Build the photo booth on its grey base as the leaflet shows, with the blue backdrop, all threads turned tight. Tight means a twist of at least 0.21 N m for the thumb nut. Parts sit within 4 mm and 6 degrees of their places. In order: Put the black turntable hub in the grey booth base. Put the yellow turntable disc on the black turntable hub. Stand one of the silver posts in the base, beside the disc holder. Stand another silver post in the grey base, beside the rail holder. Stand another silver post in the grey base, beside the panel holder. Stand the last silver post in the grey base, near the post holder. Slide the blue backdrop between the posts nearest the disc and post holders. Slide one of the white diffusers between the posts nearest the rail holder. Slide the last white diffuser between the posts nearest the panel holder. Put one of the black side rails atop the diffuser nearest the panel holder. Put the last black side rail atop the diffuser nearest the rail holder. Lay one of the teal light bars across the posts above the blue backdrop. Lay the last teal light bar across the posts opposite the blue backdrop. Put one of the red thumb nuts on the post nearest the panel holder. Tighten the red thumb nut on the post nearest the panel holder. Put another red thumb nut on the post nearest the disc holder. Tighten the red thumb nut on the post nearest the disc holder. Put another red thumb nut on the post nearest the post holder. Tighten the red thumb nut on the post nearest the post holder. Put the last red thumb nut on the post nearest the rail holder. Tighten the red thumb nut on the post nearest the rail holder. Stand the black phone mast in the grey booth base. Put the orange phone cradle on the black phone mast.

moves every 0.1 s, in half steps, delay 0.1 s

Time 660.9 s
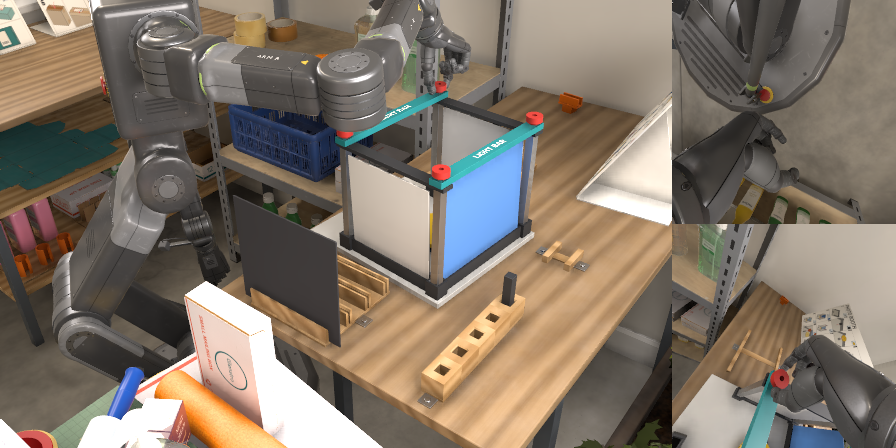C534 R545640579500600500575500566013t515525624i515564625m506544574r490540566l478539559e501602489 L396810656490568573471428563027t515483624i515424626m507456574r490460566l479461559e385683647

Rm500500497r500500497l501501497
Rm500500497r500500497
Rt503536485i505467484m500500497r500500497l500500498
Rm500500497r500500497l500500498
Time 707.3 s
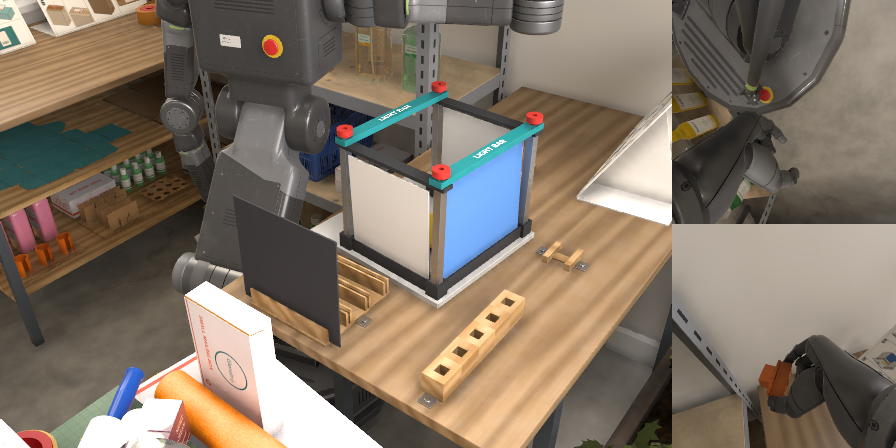C534 R617641691484579559596499527030t515513624i516572625m507545562r490542556l478542551e588602578 L395810672441568544434428523027t515483624i515424626m507456574r490460566l479461559e395683658

R472450512500460500500
R472452514500462500500
R476458513500466500500
R480466512500472500500
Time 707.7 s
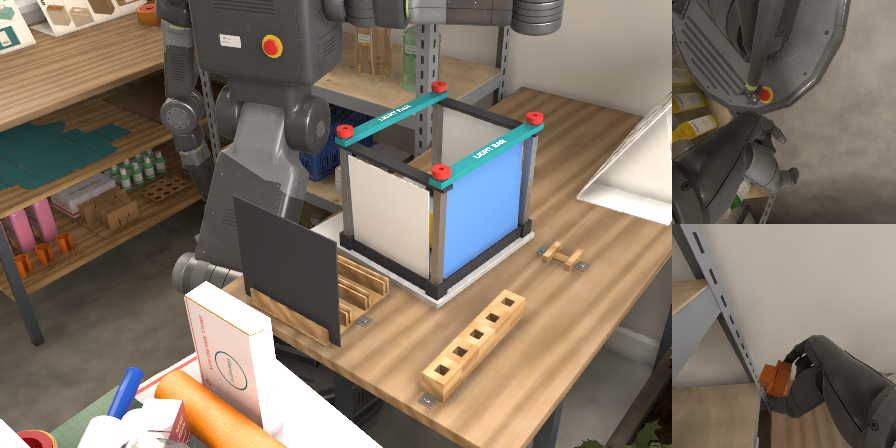C534 R611631693469579553586499551030t515513624i516572625m507545562r490542556l478542551e588601578 L395810672441568544434428523027t515483624i515424626m507456574r490460566l479461559e395683658

R485474508500480500500
hold
R496494503500496500500
hold
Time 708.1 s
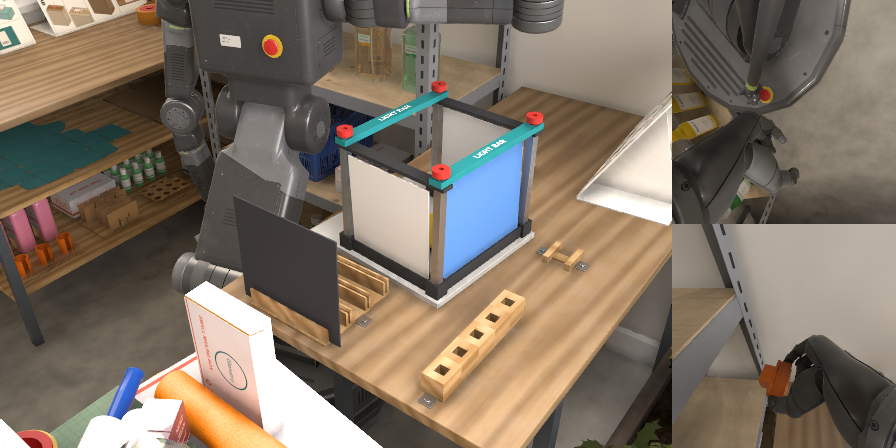C534 R609627694463579549579499561030t515513624i516572625m507545562r490542556l478542551e589601579 L395810672441568544434428523027t515483624i515424626m507456574r490460566l479461559e395683658

hold
R499500504
hold
hold
R499502506
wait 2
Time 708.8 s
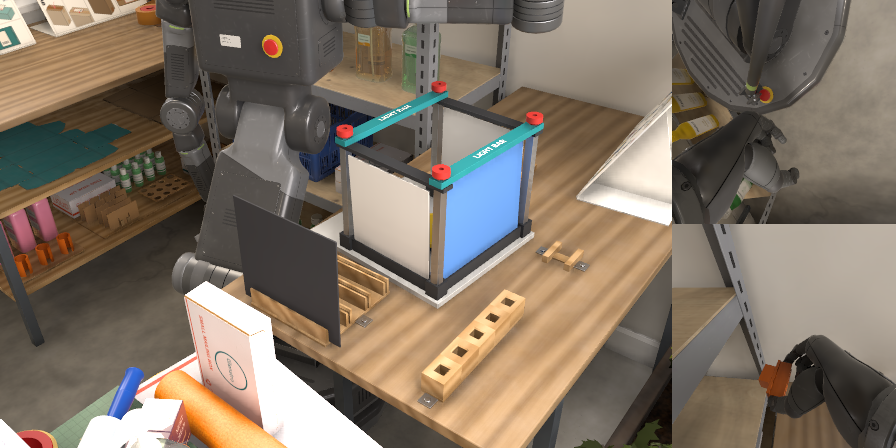C534 R609627694463579549579499561030t515513624i516572625m507545562r490542556l478542551e589601580 L395810672441568544434428523027t515483624i515424626m507456574r490460566l479461559e395683658

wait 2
B499500497
B498499491
B497499484
Rt503521497i501482496r500501500 B495499477
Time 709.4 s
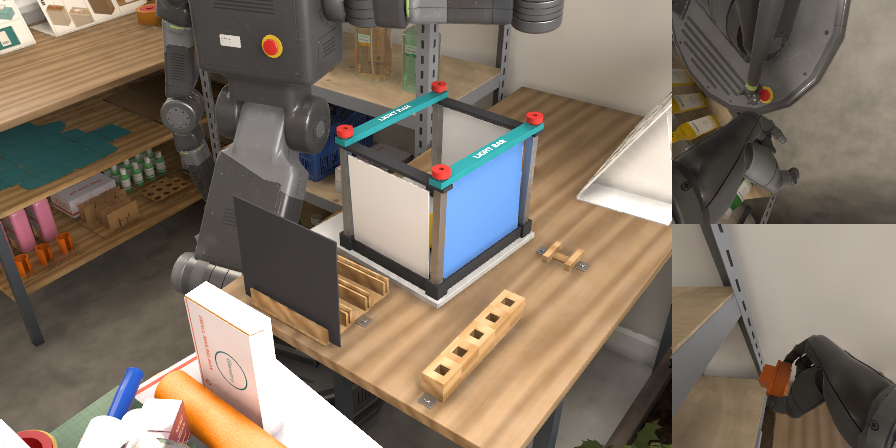C534 R609627693463579550580499560030t515513624i516572625m507545562r490542556l478542551e588601578 L396810672441568544435428523027t515483624i515424626m507456574r490460566l479461559e396683658

B494498470
B492498463
B491498456
B489497450
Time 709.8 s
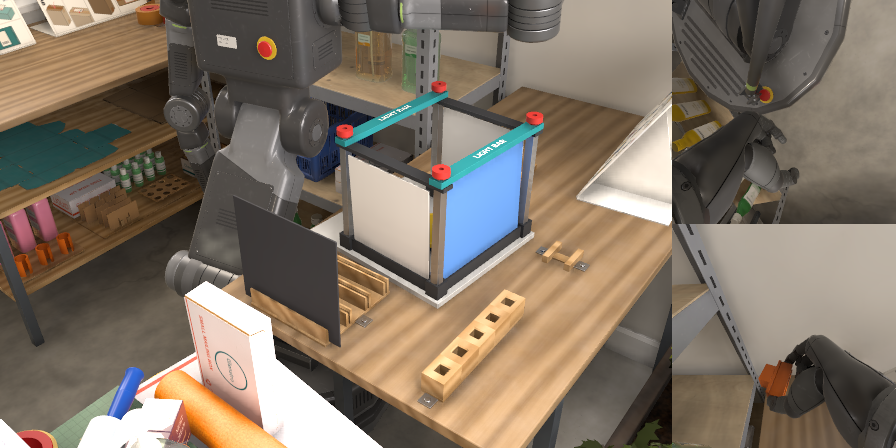C534 R614627677468579553585499553030t516513624i514571625m507545562r490543556l478542551e583601565 L399810675445568549437428529027t515483624i515424626m507456574r490460566l479461559e398683661

B489497444
B487497439
B486497434
B485496430
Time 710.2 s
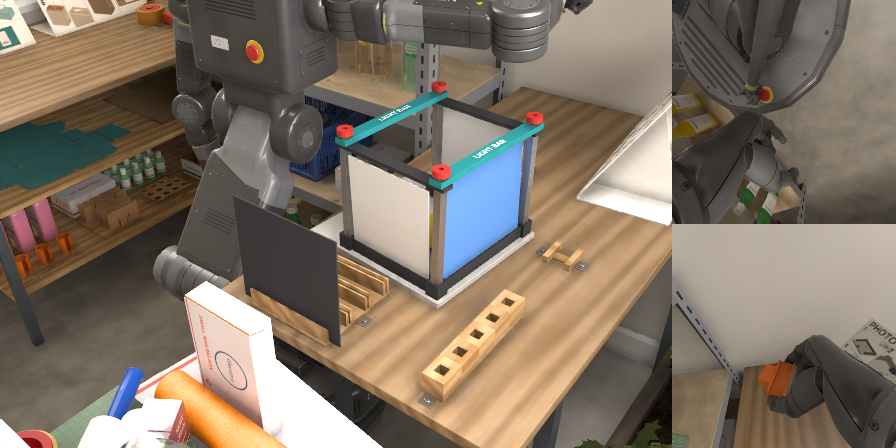C534 R619627647476579557592499539030t516513624i514571625m507545562r490543556l478542551e571601541 L407810679454568557442428538027t515483624i515424626m507456574r490460566l479461559e403683666

Rt501521496i503482496 B485496425
R500498502498500500500 B484496422
B483496419
B482496416
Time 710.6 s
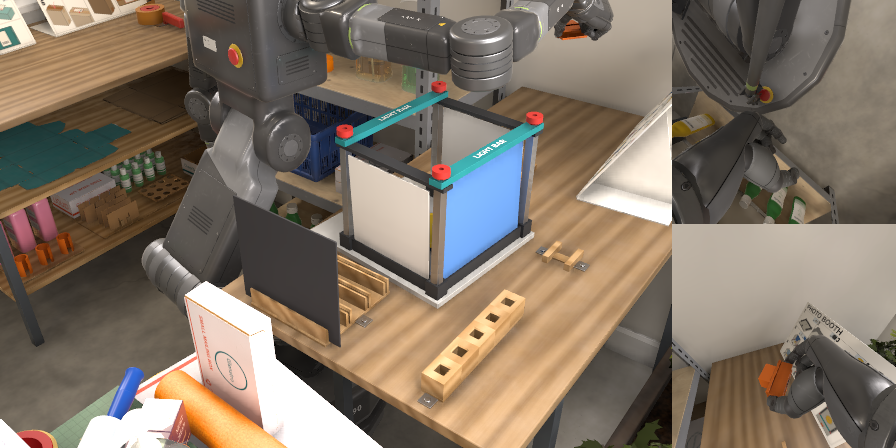C534 R618627606489579561598499519030t516513624i515572625m507545562r490543556l478542551e549601513 L418810682467568566452428550027t515483624i515424626m507456574r490460566l479461559e411683670

B482496413
Rt500521497 B481496412
B481496413
B482496413
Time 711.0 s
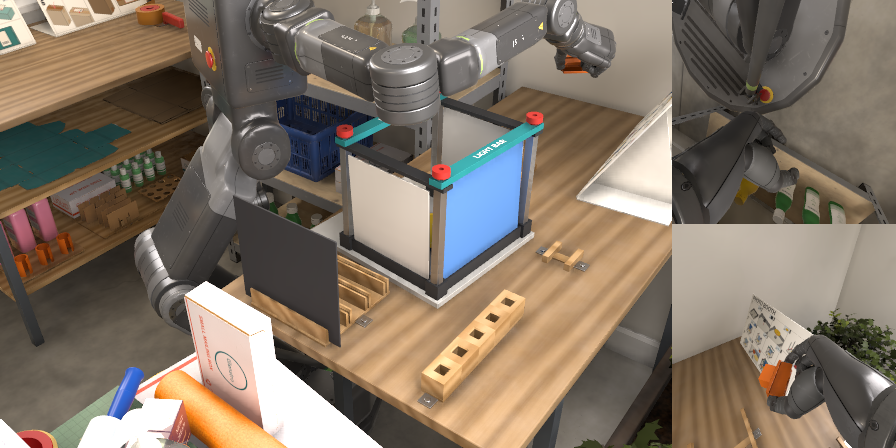C534 R606627559505579561600499494030t516513624i515572625m507545562r490543556l478542551e516601487 L431810684484568572466428560027t515483624i515424626m507456574r490460566l479461559e422683673

B482496412
B482496414
B482496415
B483496419
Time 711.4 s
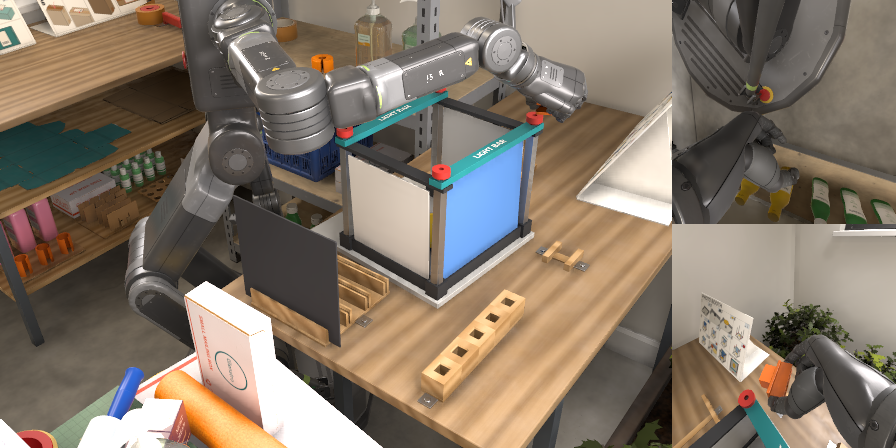C534 R582627517520579558595499469030t515513624i515572625m507545562r490543556l478542551e476601469 L444810681503568574482428567027t515483624i515424626m507456574r490460566l479461559e433683673

B483496420
B484496425
B485497428
B486497431
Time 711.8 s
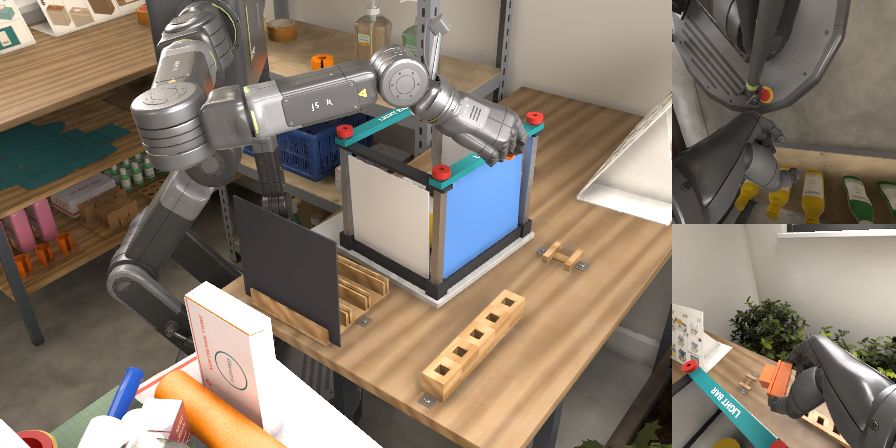C534 R552627485533579552585499448030t515513624i515572625m507545562r490543556l478542551e438601463 L455810676520568571498428569027t515483624i515424626m507456574r490460566l479461559e442683671

B487497436
B488497442
B489497449
B490497454
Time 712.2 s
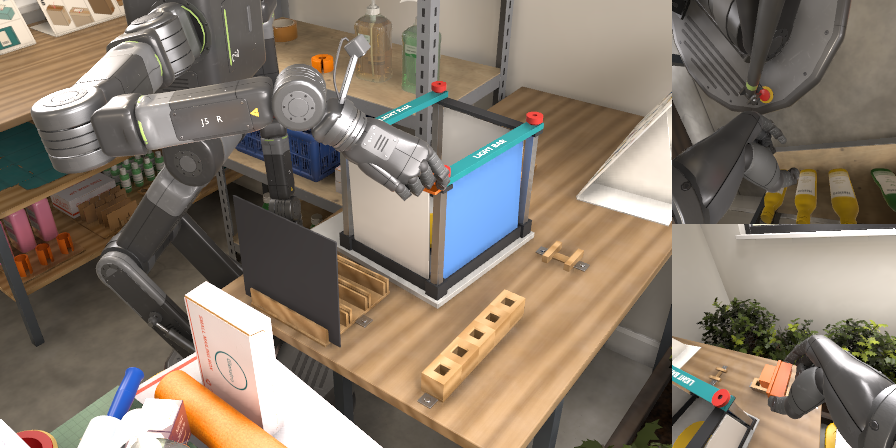C534 R522627464542579545574499433030t515513624i515572625m507545562r490543556l478542551e406601464 L464810671533568566511428569027t515483624i515424626m507456574r490460566l479461559e450683668

B491498460
B493498467
B495498474
B496499481
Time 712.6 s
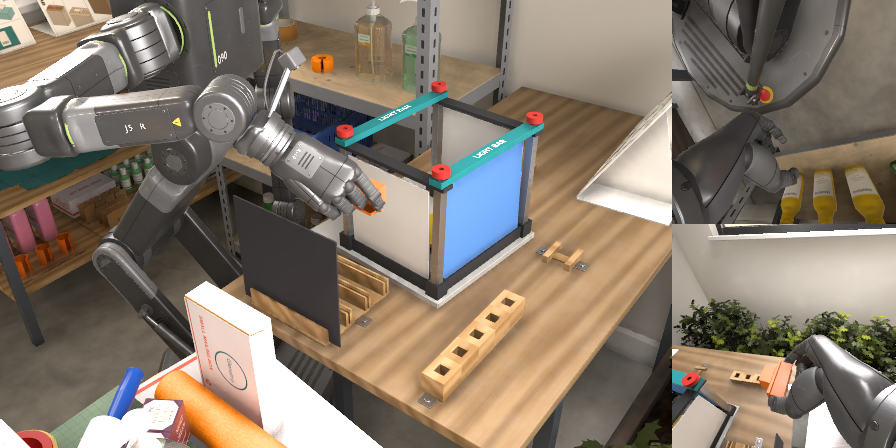C534 R502627454547579539565499424030t515513624i515572625m507545562r490543556l478542551e387601468 L468810666541568561519428567027t515483624i515424626m507456574r490460566l479461559e454683665

B498500488
hold
hold
hold
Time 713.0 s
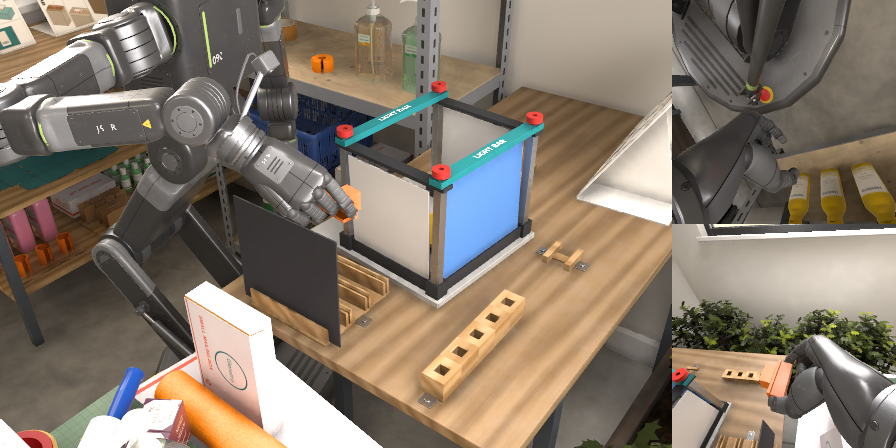C534 R495627451548579537562499422030t515513624i515572625m507545562r490543556l478542551e380601470 L469810665543568560522428566027t515483624i515424626m507456574r490460566l479461559e456683664

hold
R502498502
hold
hold
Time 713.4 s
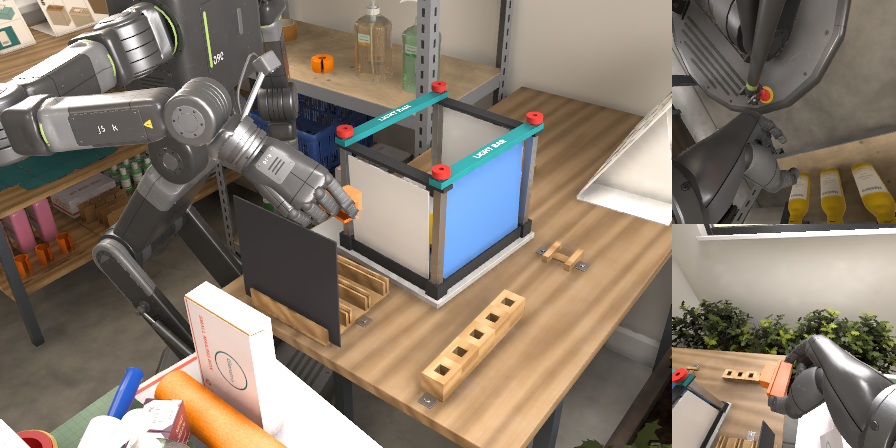C534 R495627451548579538562499422030t515513624i515572625m507545562r490543556l478542551e380601470 L469810665543568560522428566027t515483624i515424626m507456574r490460566l479461559e456683664

hold
R508498519495494505500
R513498538490486511500
R520496561486478516500
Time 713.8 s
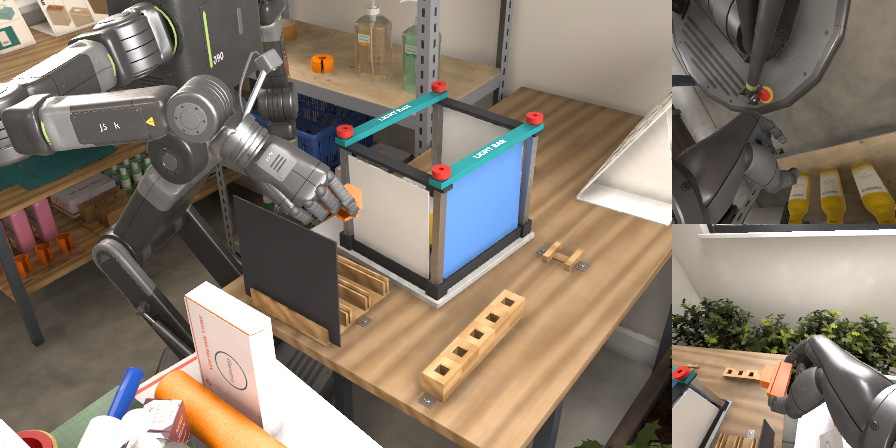C534 R495627454546581537564499423030t515513624i515572625m507545562r490543556l478542551e381601469 L469810665543568560522428566027t515483624i515424626m507456574r490460566l479461559e456683664

R525496572481474520500
R526496578479470519500
R526496578477470519500
R524498580478470517500
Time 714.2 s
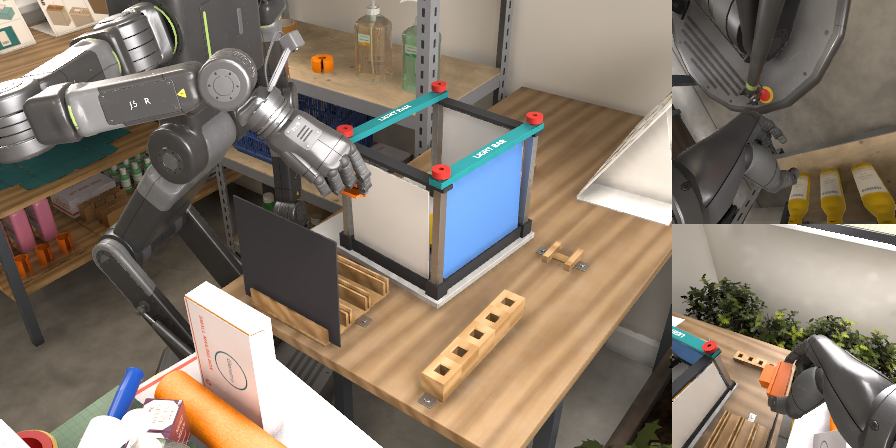C534 R499627467529590533577499436030t515513624i515572625m507545562r490543556l478542551e387598468 L469810665543568560522428566027t515483624i515424626m507456574r490460566l479461559e456683664

R524496580476470517500
R524498580476472515500e551476497
R523496582474470513500e557472499
R523498582474470513500
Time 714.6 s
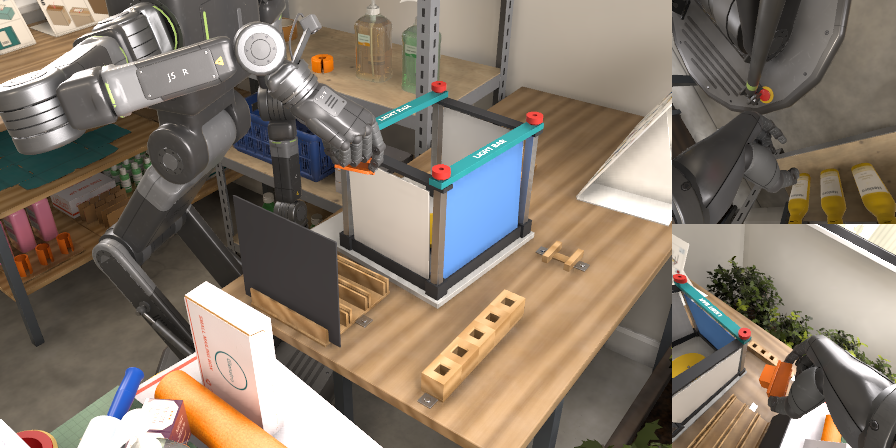C534 R503627482513597522588499453030t515513624i515572625m507545562r490543556l478542551e397595467 L469810664543568560522428566027t515483624i515424626m507456574r490460566l479461559e456683664

R523498582474470511500
R523498582472472510500
R521500582473472508500
R521498582473470506500
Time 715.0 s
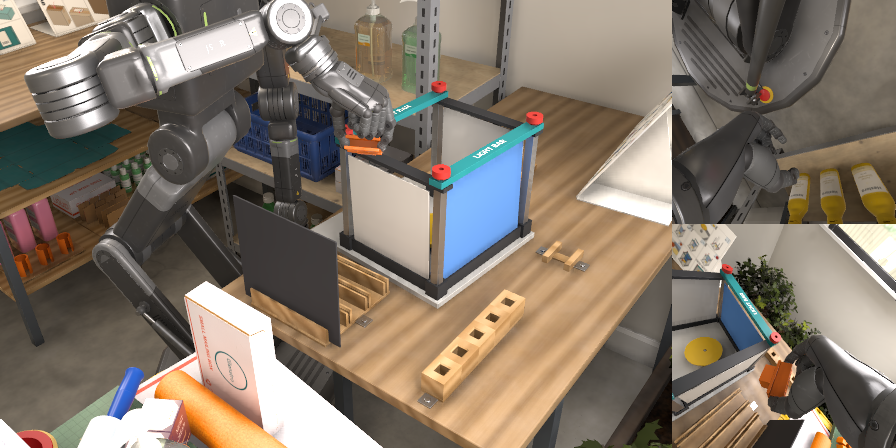C534 R506627498503600504596499472030t515513624i515572625m507545562r490543556l478542551e410590467 L469810665543568560522428566027t515483624i515424626m507456574r490460566l479461559e456683665

R519500581473470505500e564468517
R519498583471470504500
R519500583471472502500
R519500581472472500500
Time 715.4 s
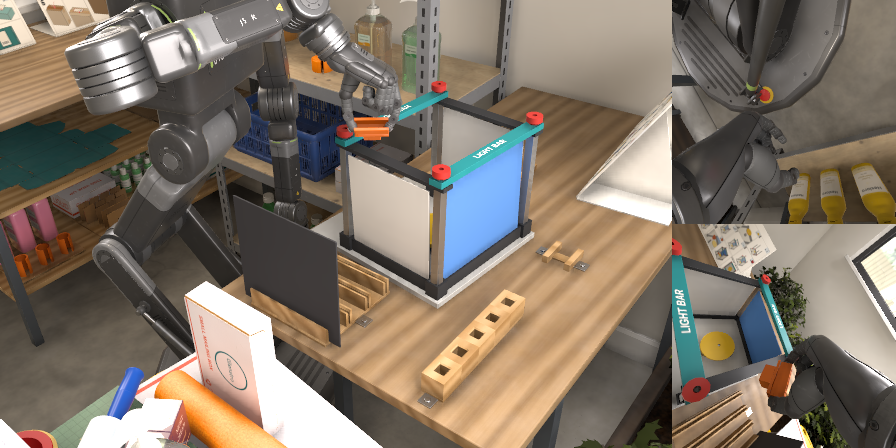C534 R510627513500599485600499492030t515513624i515572625m507545562r490543556l478542551e423584470 L469810665543568560522428566027t515483624i515424626m507456574r490460566l479461559e456683665

R519500581472472498500
R517500581472470498500
R515500581470470496500e569468543
R514500578473470494500e564468549
